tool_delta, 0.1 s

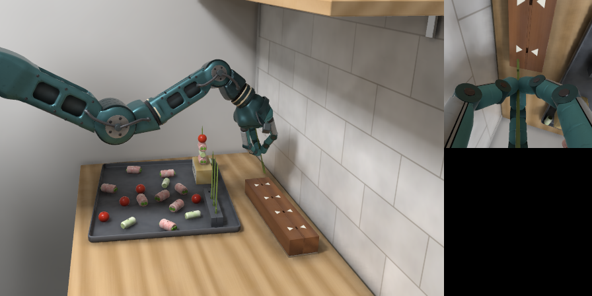R 104 430 1158, 21 94 28, -96 15 23, 0, tips 0 -8 152, 7 4 152, -6 4 152. Base. Camera 587, 0 35 94, 100 -1 0

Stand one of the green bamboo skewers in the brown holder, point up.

R506503517500500500501t500505497i494495496m507495496 B500500500
